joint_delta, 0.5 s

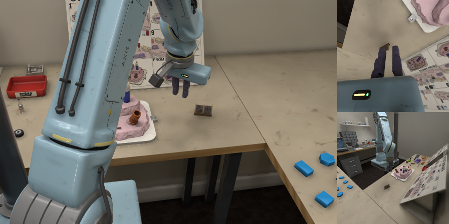R joints -56 29 2 110 -11 42 -8, 317 411 120, 2 7 -100, -82 58 2, 16. Torso joints 506. Camera 134 -321 631, 17 77 -61, 98 -18 4

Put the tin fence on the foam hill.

R471540438423508578631500
